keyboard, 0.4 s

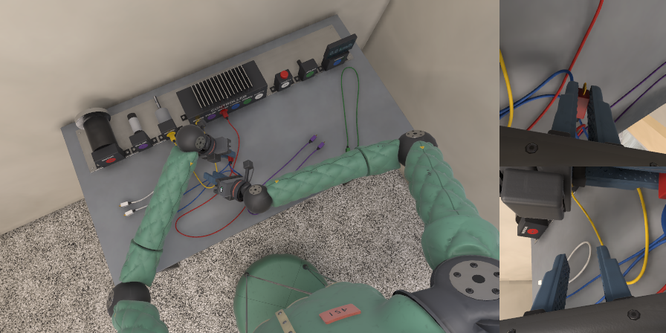R -123 1044 262, -74 48 47, 64 70 30, 31. L -63 1071 345, 52 85 4, 85 -52 5, 12. Base. Camera 1141, 1 96 27, 100 -1 0

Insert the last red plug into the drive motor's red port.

L> a69 r8 s19 i2 q14 l8 x12
